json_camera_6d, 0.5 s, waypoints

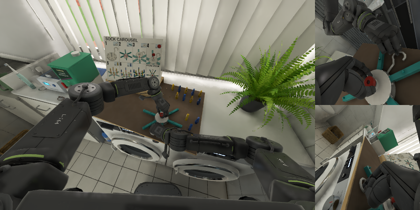R -17 158 598, -8 34 94, -83 -55 13, 0, tips 18 37 68, 14 40 105, 5 37 62, -9 34 56, -19 33 50. L 25 59 635, -1 65 76, -73 -53 44, 19, tips 11 -22 104, 20 -53 105, 4 -54 105, -9 -36 47, -18 -35 43. Base. Head 2 49. Camera 581, 0 -65 -76
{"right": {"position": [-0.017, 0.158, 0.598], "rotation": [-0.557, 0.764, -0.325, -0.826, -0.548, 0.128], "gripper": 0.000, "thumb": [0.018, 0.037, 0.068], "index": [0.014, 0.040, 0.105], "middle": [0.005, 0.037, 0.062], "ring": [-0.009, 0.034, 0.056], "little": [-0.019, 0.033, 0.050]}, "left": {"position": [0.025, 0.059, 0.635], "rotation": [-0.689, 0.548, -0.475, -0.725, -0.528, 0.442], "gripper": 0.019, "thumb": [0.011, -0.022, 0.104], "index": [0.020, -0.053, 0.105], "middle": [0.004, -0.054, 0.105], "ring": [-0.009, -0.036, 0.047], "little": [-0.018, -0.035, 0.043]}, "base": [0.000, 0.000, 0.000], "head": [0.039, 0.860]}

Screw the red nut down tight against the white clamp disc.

{"right": {"position": [-0.016, 0.158, 0.598], "rotation": [-0.558, 0.764, -0.325, -0.826, -0.549, 0.128], "gripper": 0.000, "thumb": [0.017, 0.037, 0.067], "index": [0.015, 0.040, 0.104], "middle": [0.005, 0.037, 0.062], "ring": [-0.009, 0.034, 0.056], "little": [-0.018, 0.033, 0.051]}, "left": {"position": [0.025, 0.060, 0.636], "rotation": [-0.689, 0.546, -0.477, -0.725, -0.530, 0.440], "gripper": 0.029, "thumb": [0.011, -0.016, 0.104], "index": [0.020, -0.059, 0.105], "middle": [0.004, -0.061, 0.105], "ring": [-0.009, -0.035, 0.047], "little": [-0.018, -0.035, 0.043]}, "base": [0.000, 0.000, 0.000], "head": [0.039, 0.860]}
